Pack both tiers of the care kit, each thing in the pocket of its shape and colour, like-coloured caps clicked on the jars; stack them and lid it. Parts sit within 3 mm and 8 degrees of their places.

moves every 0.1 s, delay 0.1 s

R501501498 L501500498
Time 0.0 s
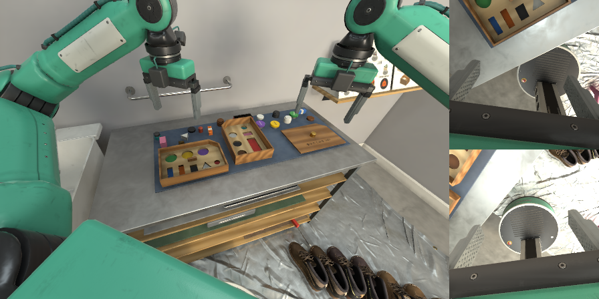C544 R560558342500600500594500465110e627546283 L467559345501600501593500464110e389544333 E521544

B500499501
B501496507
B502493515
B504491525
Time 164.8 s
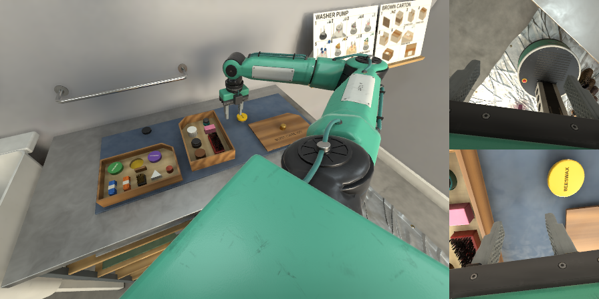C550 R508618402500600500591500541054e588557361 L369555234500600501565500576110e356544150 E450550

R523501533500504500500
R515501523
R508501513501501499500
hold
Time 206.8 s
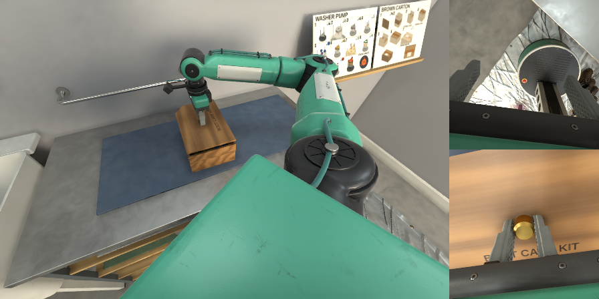C550 R473607375499600500464500593025e563562373 L369557233500600501565500576110e356544149 E450550

hold
hold
R499502500
R499504500499499500500
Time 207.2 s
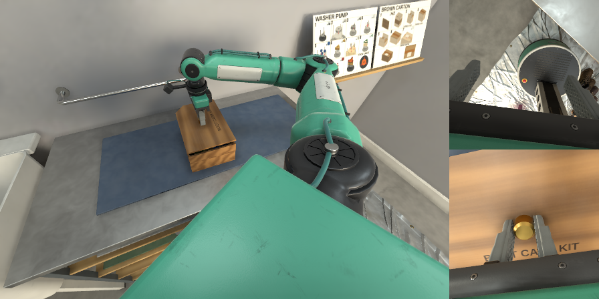C550 R473607375499600500465500593025e563562373 L369557233500600501565500576110e356544149 E450550

R498505500
R498506500
R499507499
R499507499
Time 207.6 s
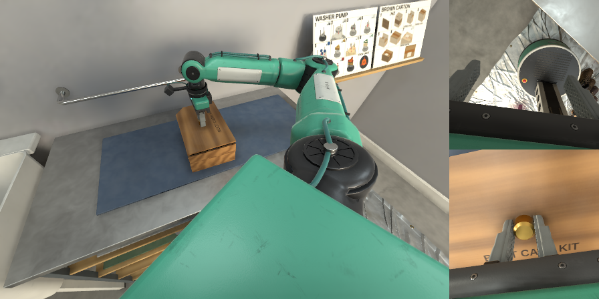C550 R473610375499600499464500593025e563563373 L369557233500600501565500576110e356544149 E450550

R499506500
R498505500
R498503500
hold
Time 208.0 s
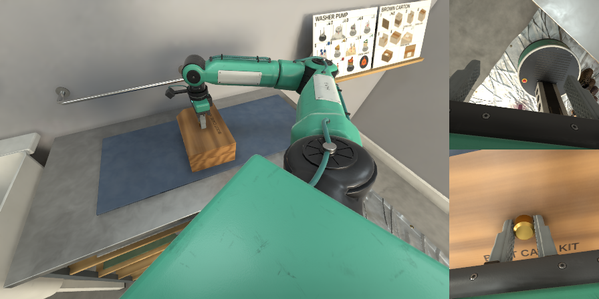C550 R473612375499600499464500593025e563563373 L369557234500600501565500576110e356544149 E450550

hold
R499502500500500500540
R499502500500500500540
R499502500500500499540
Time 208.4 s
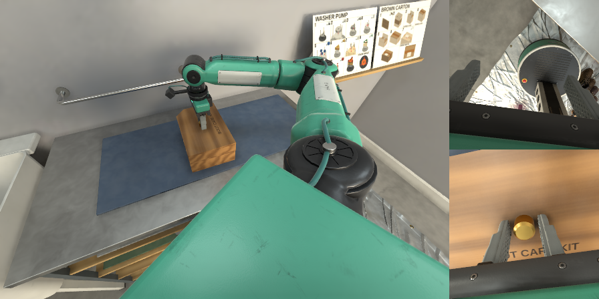C550 R473612375499600500464500593057e564563373 L369557234500600501565500576110e356544149 E450550

R498501500500500499540
R498501500500500500536
hold
hold
